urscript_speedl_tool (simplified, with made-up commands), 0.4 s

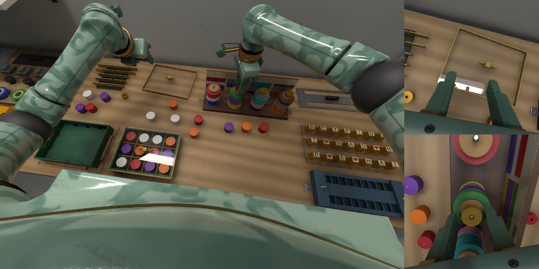R 136 447 413, -1 100 -1, -14 1 99, 37. L -207 394 484, 8 83 55, 99 -1 -13, 42. Base. Camera 568, 0 90 43, 100 0 0

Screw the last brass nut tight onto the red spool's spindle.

right: speedl(in_tool([-0.065, -0.019, -0.073, 0.03, 0.14, -1.08]), a=5)
right: rq_move(169)
left: speedl(in_tool([-0.112, -0.153, 0.092, 0.18, -0.78, -0.42]), a=5)
left: rq_move(158)
set_base([0.000, 0.000, 0.000])
